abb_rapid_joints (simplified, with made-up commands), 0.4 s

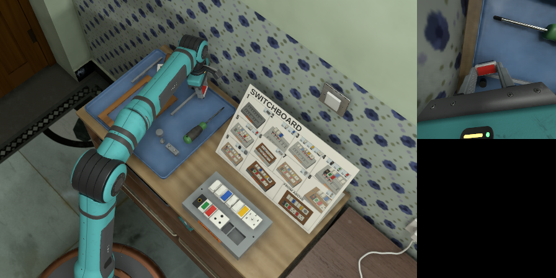R joints -9 18 85 -8 76 -97, 831 96 37, 4 -13 -99, -95 -32 0, 44. Camera 33 -493 1500, 39 27 -88, 58 -82 0
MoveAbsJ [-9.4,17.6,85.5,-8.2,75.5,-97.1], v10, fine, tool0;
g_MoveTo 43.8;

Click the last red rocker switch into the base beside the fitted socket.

MoveAbsJ [-9.1,16.4,83.1,-8.1,79.2,-97.5], v30, fine, tool0;
g_MoveTo 34.1;
